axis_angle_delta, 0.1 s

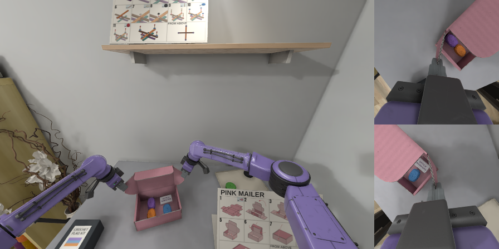R 632 -159 987, 21 28 -94, 77 -64 -2, 2. L 644 153 986, 18 -29 -94, -82 -57 2, 2. Base. Camera 138 -27 1539, 87 -26 -43, -29 -96 0

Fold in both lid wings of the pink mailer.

right position: -0.9 0.8 0.0; rotation: 0.02 0.05 -1.00 10.8; gripper: 0.0
left position: -0.3 -0.8 0.0; rotation: 0.02 0.06 1.00 8.0; gripper: 0.0
